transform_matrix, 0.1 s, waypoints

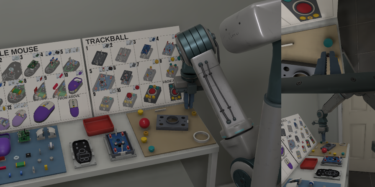R 573 -196 860, 0 0 -100, -43 -90 0, 7. Camera -543 784 1857, 70 -47 -54, -57 -82 -2
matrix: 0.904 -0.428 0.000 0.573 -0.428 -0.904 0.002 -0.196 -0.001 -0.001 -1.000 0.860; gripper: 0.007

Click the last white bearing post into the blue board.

matrix: 0.903 -0.430 -0.005 0.571 -0.430 -0.903 -0.003 -0.119 -0.003 0.005 -1.000 0.891; gripper: 0.000
